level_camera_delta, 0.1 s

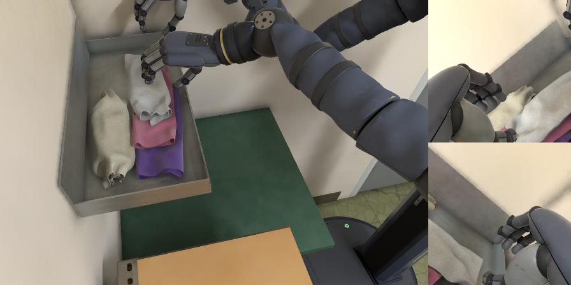R -139 399 687, -47 88 -3, -86 -47 -20, 39, tips 15 20 125, 21 73 125, 4 74 126, -12 74 122, -28 76 109. L -93 393 500, -47 88 12, 87 48 -9, 38, tips 15 -20 125, 21 -74 126, 4 -74 126, -13 -74 122, -28 -76 109. Camera 818, 0 76 64, 100 1 0

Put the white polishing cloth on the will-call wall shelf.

R512499497498499502503t500499500i500502500m500502500r500502500l500503500 L512500496500499502503t500502500i500498500m500498500r500498500l500498500
